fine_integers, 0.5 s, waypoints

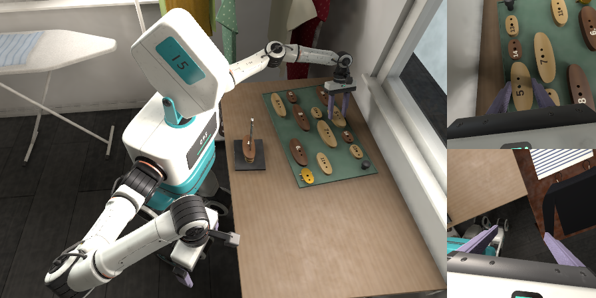R 320 -339 1092, 0 0 -100, 0 -100 0, 128. L 537 562 838, 24 -31 -92, -80 -61 0, 54. Base. Camera 484 -513 1866, -27 53 -80, 90 43 -2
32006,-33912,109211,-31402,-6,-4,12800,53677,56175,83835,26121,-12938,5347,5408,0,0,0

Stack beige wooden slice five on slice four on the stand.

31993,-33926,109209,-31405,-12,-13,12800,50601,49127,90416,25297,-14148,5158,4100,-2,2,4
